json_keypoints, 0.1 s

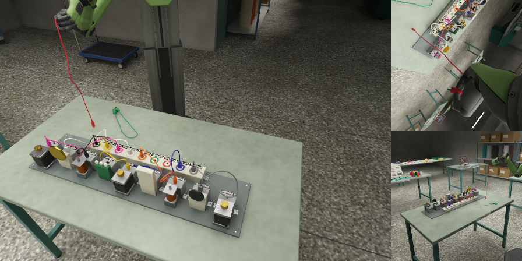R 462 -439 485, 12 -95 -29, 88 24 -42, 1, tips 18 34 106, 19 57 108, 7 45 62, -10 43 56. Base. Camera 1552 -44 796, -74 12 -66, 17 99 -1
{"arm": {"points": [447.2, -325.2, 518.9, 452.6, -441.9, 489.1, 471.3, -436.7, 480.1], "thumb": [17.6, 34.3, 106.0], "index": [18.5, 56.7, 108.3], "middle": [6.6, 44.7, 62.5], "ring": [-10.4, 43.3, 55.6]}, "base": [0.0, 0.0, 0.000]}

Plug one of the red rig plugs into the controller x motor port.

{"arm": {"points": [447.4, -325.0, 518.7, 453.3, -441.5, 488.6, 470.8, -436.7, 480.2], "thumb": [19.2, 50.2, 97.6], "index": [21.6, 41.3, 98.6], "middle": [6.6, 44.7, 62.9], "ring": [-10.4, 43.4, 55.6]}, "base": [-0.1, 0.0, 0.000]}
